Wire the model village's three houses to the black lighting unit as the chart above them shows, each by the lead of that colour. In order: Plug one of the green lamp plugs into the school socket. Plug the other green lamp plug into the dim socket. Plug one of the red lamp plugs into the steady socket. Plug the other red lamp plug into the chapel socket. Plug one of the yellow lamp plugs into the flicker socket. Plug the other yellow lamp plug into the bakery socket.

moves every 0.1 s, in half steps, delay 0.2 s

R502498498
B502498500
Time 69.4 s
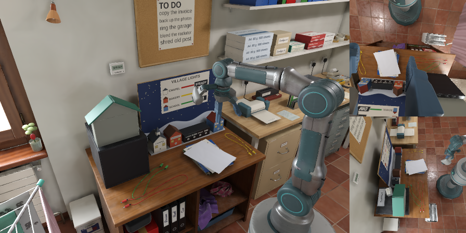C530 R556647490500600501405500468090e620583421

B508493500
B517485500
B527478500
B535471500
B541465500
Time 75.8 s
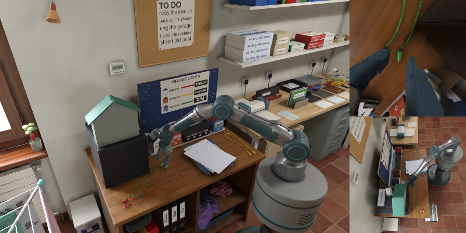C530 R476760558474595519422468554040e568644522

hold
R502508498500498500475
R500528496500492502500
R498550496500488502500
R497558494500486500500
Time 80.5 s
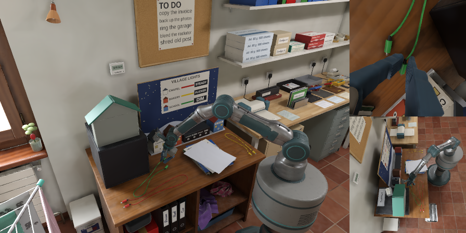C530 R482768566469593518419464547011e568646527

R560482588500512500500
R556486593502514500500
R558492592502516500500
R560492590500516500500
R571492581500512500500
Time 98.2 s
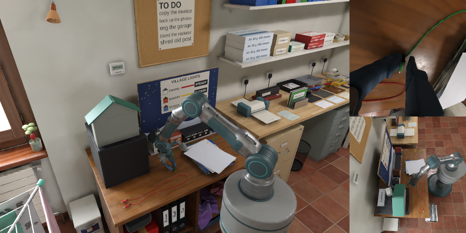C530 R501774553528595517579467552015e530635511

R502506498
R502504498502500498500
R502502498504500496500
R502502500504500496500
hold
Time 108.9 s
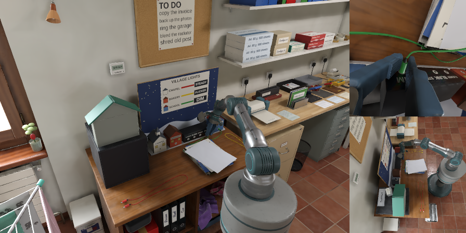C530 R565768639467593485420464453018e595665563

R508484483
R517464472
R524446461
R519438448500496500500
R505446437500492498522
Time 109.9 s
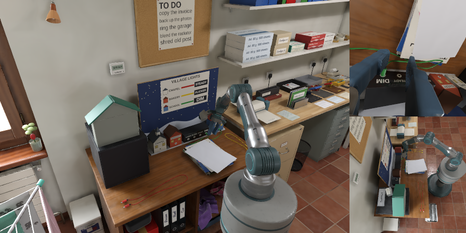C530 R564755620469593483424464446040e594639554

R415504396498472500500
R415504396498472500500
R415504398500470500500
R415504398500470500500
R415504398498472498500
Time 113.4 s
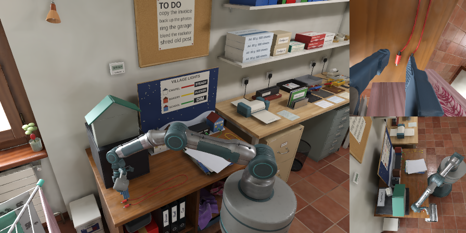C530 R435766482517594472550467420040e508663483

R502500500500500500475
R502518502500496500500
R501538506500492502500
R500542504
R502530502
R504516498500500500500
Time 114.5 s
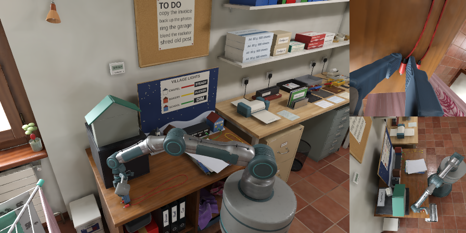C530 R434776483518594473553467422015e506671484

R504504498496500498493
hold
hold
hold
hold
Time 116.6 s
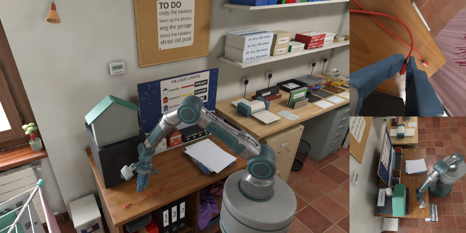C530 R455763494478594473442466426010e526627492

R572498553502554498500
R570498555502554500500
R570498557502554500500
R571498561502554500500
R567498567502552498500
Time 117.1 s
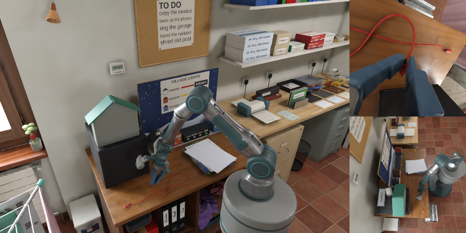C530 R472763508468594487414465463010e536619498

R557498580502544498500
R546498594500536500500
R539500604500530500500
R536500609502528500500
R532498609502526500500
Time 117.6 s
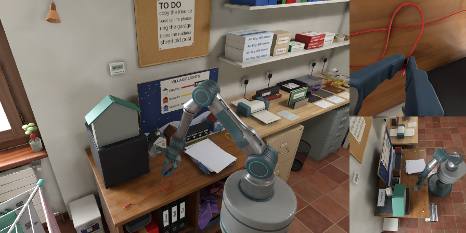C530 R485763526466594499406466497010e542616505

R532498609502526500500
R532496611502526500500
R534498611502526500500
R532496611502520500500
R532494613502514500500
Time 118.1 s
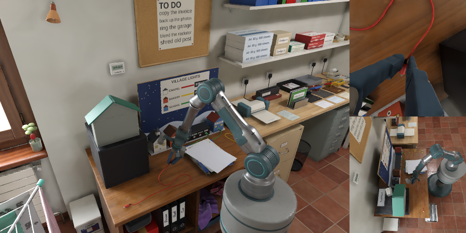C530 R493763555466594507408466519010e549619518

R532492615502508502500
R534490613502506502500
R544490610
R555490603
R572492593500502500500
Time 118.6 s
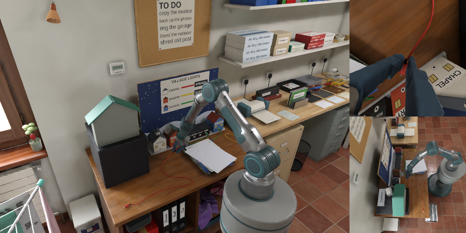C530 R501762584467594511411465530010e556625530

R583492584500500500500
R592492575500498500500
R598494568502492500500
R601496560502488500500
R600498554502480500500
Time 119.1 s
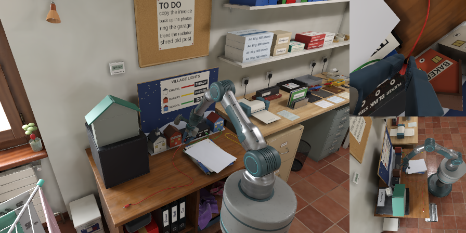C530 R519761607467594511411466530010e568630542

R593502542502462500500
R586504529502444500500
R574506516504432502500
R566506511504428502500
R555506508502434502500
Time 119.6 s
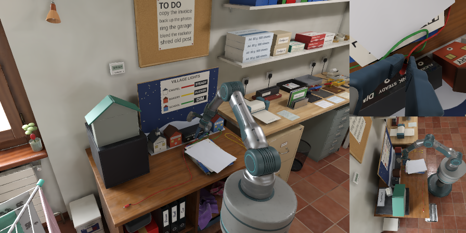C530 R543761620465594503406465505010e583636550

R545504507502444502500
R532502503502460502500
R520500500500476502500
R508498499500490500500
hold
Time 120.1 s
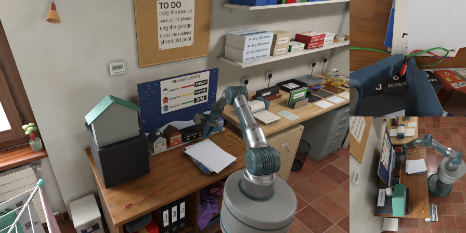C530 R557763623466593487418464456010e590645556

hold
hold
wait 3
R498498496
hold
hold
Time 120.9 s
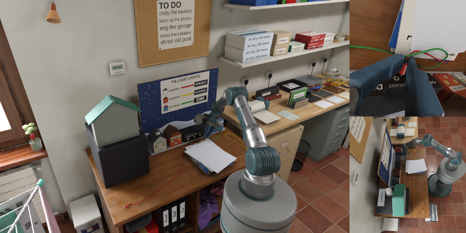C530 R558763623467593486420464453009e591646557

hold
R493496511
R486498522
R483502526
R484506524
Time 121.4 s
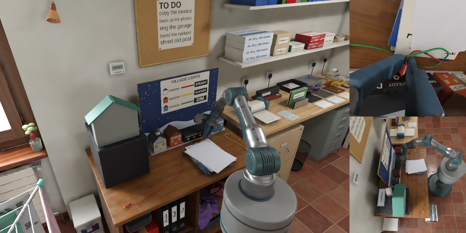C530 R557763624467593486420464452009e591646557

R490516515
R496526504
R500524498
R498514500
R497504506
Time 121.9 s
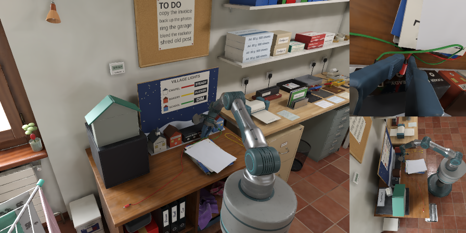C530 R554768629467593485420464453009e589654559

R493502511
R491496513
R490496515
R491496513
hold
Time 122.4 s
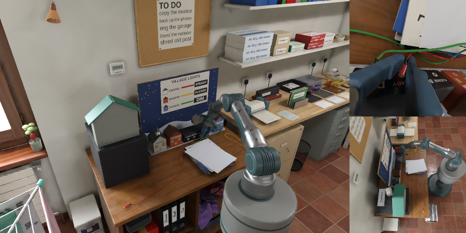C530 R553769631467593485420464453009e588659561

hold
R496496502
hold
R494496505
R491496511
R491496513
hold
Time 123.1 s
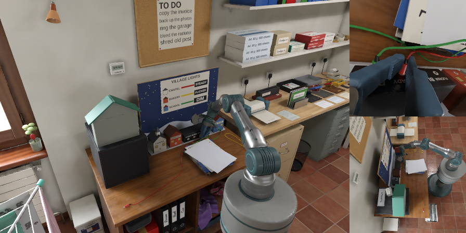C530 R553769632467593485419464453009e588660561

R491496513
hold
hold
R496496502
R501498494
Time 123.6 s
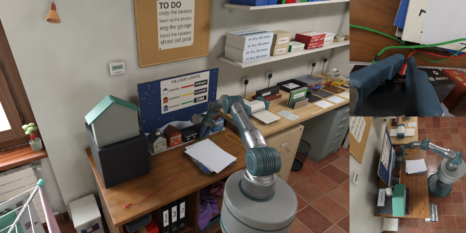C530 R553769632468593484420464453009e588661561

R503496492
hold
hold
R502494496
hold
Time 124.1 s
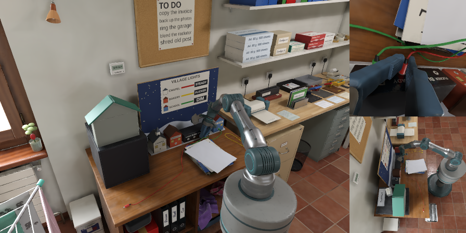C530 R553769632467593486419464453009e588658561

hold
R502496496
R502496496500500500508
hold
hold
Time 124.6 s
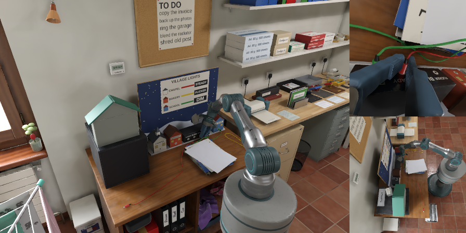C530 R553769632467593486420464453009e588658561

hold
hold
R503488494
R505474489
R510448483
R514424478
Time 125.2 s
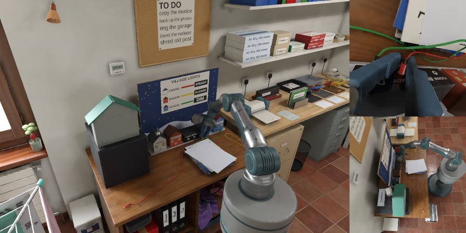C530 R553768631467593486420464453017e588658560

R516406476
R513402474498498500522
R504404463498494500500
R492408447498490500500
R470422423500484498500
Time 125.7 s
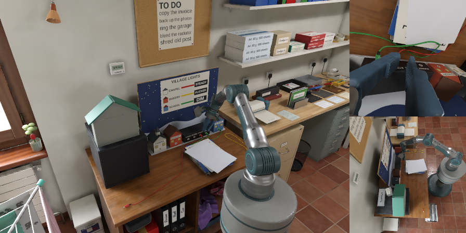C530 R556748626467593486420464452025e591641555

R450442405500478498500
R431472395498472498500
R420498394498470498500
R416516394498468498500
R416522394498468500500
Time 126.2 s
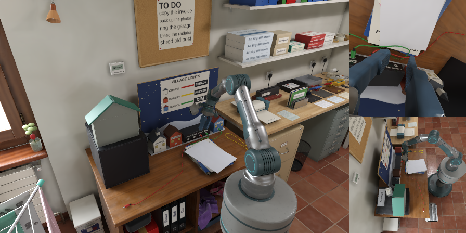C530 R544734602471594480431465437039e584620540

R416522394498468500500
R416522394498468500500
R417522396500468500500
R419522396500470500500
R419522396500470500500
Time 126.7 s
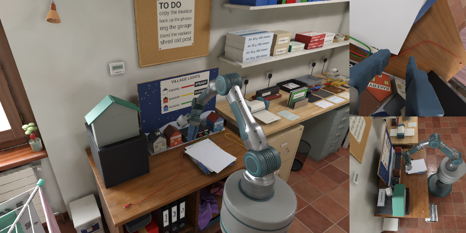C530 R524740579478594473448465422039e572617533

R419522398500470500500
R419522398498470500500
R421522398498470500500
R421522398500470500500
R419520398500468500500
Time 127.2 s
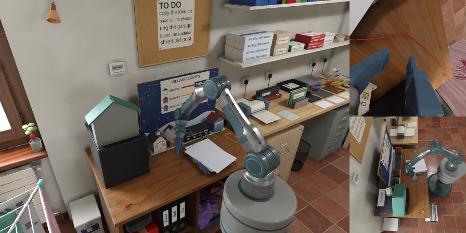C530 R501747550488594468473466410039e553619521

R419522398500468500500
R421522398500470500500
R421522398500470502500
R419520400498470502500
R419522400498470500500
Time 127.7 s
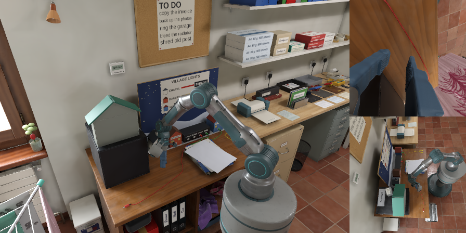C530 R482753527498594467496467406039e540623511

R419522400500470500500
R419522398500470502500
R419522400500470502500
R419522400500470502500
R419522400500470500500
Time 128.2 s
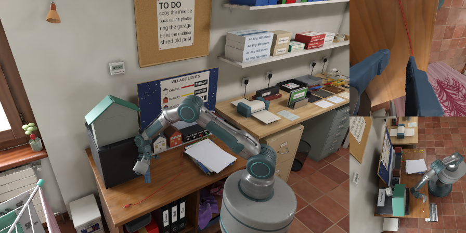C530 R461759501507594468522467408039e524633497

R426520407500472500500
R435518418500476502500
R453512441500482502500
R470506461498488502500
R486502481498494502500
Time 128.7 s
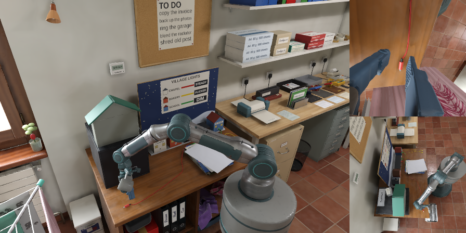C530 R442765478515595471543468416039e511650483

hold
hold
hold
hold
hold
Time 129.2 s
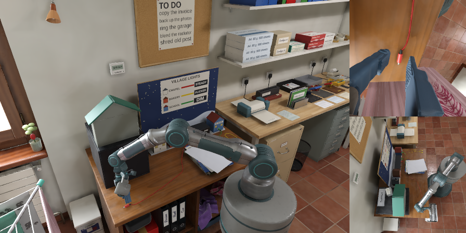C530 R439766474516594471547467418039e509655480

R504496500
hold
R504496500
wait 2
R506522501500492500475
R510544503500486500500
R510548501500488500500
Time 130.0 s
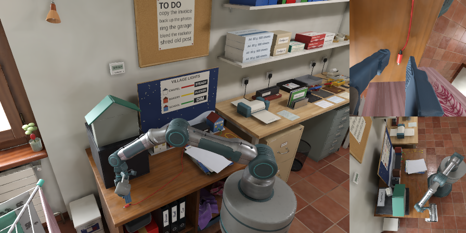C530 R439766475516595471547467418039e509656480

R504528500
R502516500
R502512500
R502510500
R504508500
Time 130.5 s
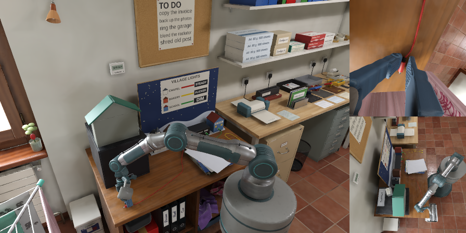C530 R440775475518594473552467421014e507662480

R504504500498500498500
R504504498496500496500
hold
R504504498498500498494
hold
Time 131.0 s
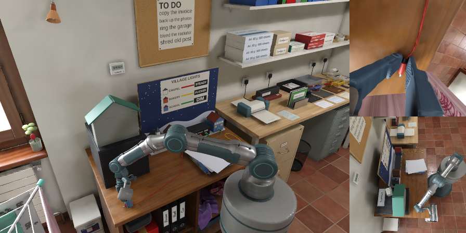C530 R440776475519594472552466422013e507664480

hold
hold
hold
hold
hold
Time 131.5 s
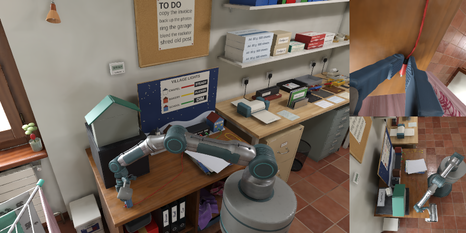C530 R440776475519594471552465422010e507665481

hold
R504494498
R506480497
R508460501500502500500
R513446509500506500500
R529452525498516500500
R549470541498526500500
R569484561496538500500
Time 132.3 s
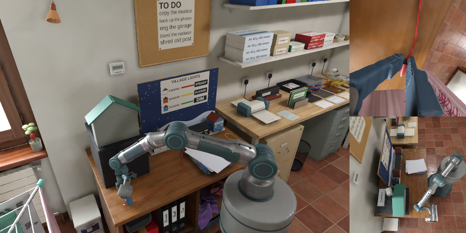C530 R441770476519594470550465421010e508659481

R582488574496546500500
R591490583496552500500
R593490585496552500500
R593490585496552500500
R591490585496552500500
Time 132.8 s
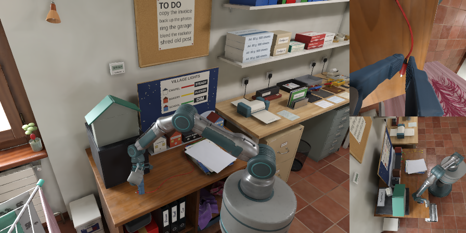C530 R460766494505592462517462409010e521637497

R591492585496554500500
R590492589496554500500
R581494602498552502500
R571496619498552502500
R557500641498552502500
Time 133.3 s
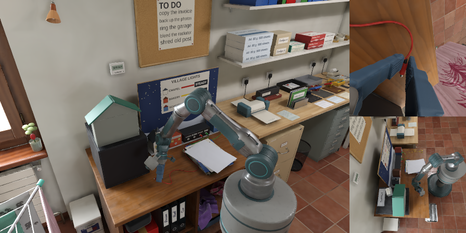C530 R482765517485591460475458413010e538627514

R541502657498552502500
R520506653500552502500
R501506639500552504500
R478508619500550504500
R463508604502544504500
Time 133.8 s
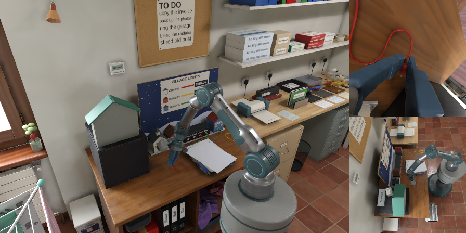C530 R493765550468589468443455432010e549630529

R453508589502532502500
R452506579502520502500
R462504560502510502500
R474502539
R488498517
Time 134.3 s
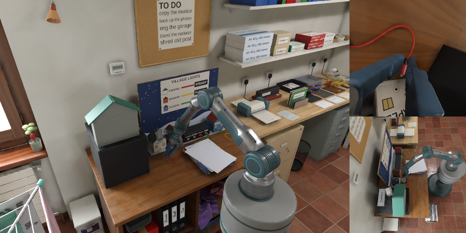C530 R483768578457588481424453455010e550642538

hold
hold
hold
R500498498
hold
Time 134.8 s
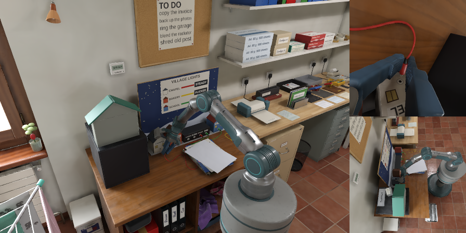C530 R481768582456588482424453455010e550644539

R498498498
hold
hold
hold
hold
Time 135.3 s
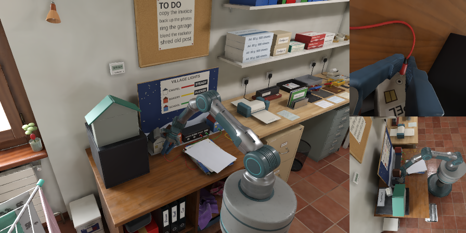C530 R480769581456588482424453455010e549644539

R500498500
R496500502
R492502505
R493500507
R495498509
R497498508
R497498510
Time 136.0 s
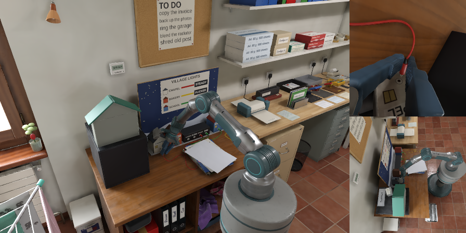C530 R479769583456588482424453455010e548646539

R497496510
R497496510
R497496508
R495496509
R495496509
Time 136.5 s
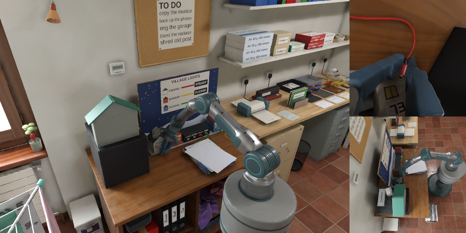C530 R477769585456588482424453455010e548649540

R495496509
R502496496
hold
hold
hold
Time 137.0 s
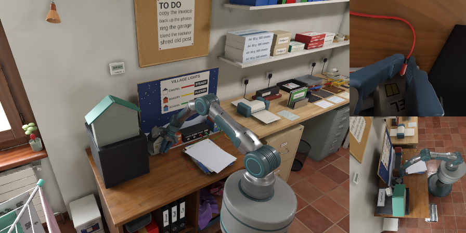C530 R477769587457588482424453455010e548650540

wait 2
R504492498
R504488500
R501490506
R495494511
R492496515
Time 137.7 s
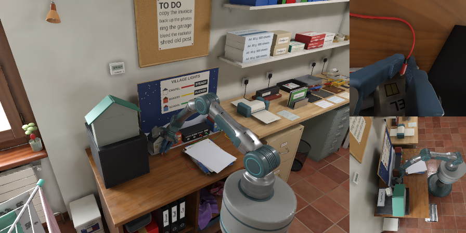C530 R477769586456588482424453455010e548649540

R490494517
hold
R493494513
hold
hold
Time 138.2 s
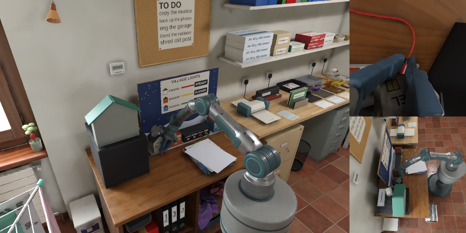C530 R476768588457588481424453455009e548651541

R500496500502500502500
R503496494
R505496491
hold
hold
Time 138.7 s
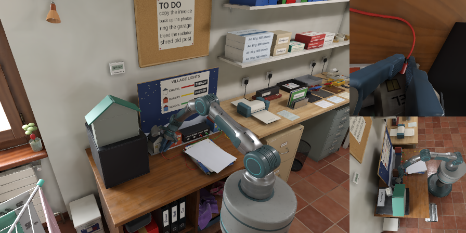C530 R476769588456588482424453455009e548650541

R504496498
R504496498500500500500
hold
hold
R502496498
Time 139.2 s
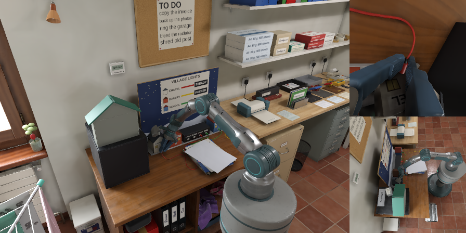C530 R476768588456588482424453455009e548650541

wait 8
R502496498500500500509
hold
hold
hold
R506494495
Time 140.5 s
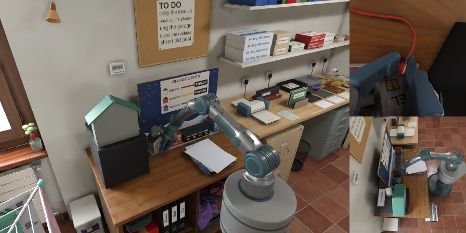C530 R476768588456588482424453455018e548650541

R509486489
R514474480500498500500
R524464475500494500500
R540464478500486500500
R561474486500472500500
